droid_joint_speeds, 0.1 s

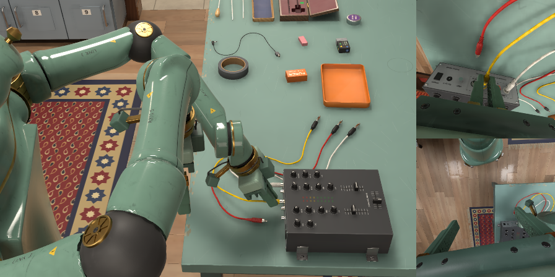R joints 133 19 -96 101 -93 108 -134, 409 -34 329, 0 0 -100, 0 100 0, 110. L joints 102 28 -117 90 80 -57 81, 614 130 54, 45 -10 -89, 19 98 -1, 9. Torso joints 284. Base. Camera 402 -680 1016, 7 73 -68, 99 -13 -5

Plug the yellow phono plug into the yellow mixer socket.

[-0.01, 0.00, -0.01, -0.02, 0.00, 0.00, -0.02, 0.00, -0.03, -0.06, 0.02, -0.14, 0.07, 0.02, -0.11, 1.00, 0.000, 0.000, 0.000, 0.00]
